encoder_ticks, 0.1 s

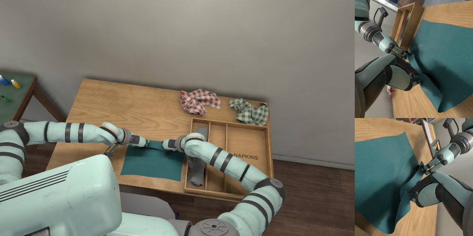R joints 39 49 -63 108 69 -46 -23, 410 -90 40, 34 1 -94, -1 100 1, 0, tips 11 42 101, 18 43 104, 4 44 104. L joints 54 44 -79 108 56 -41 -1, 402 33 48, 34 0 -94, 0 100 0, 0, tips 11 -37 102, 17 -46 105, 3 -45 104. Torso joints 311. Base. Camera 52 -138 985, 47 3 -88, 14 -99 3
2496,2602,1337,3276,2831,1526,1782,0,11,42,101,18,43,104,4,44,104,2665,2554,1147,3280,2680,1579,2042,0,11,-37,102,17,-46,105,3,-45,104,311,0,0,2048

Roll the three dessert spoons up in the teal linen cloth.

2491,2602,1337,3281,2823,1526,1786,0,16,61,90,16,28,96,4,36,100,2658,2553,1149,3283,2670,1576,2047,0,16,-59,90,16,-30,97,4,-39,101,311,0,0,2048
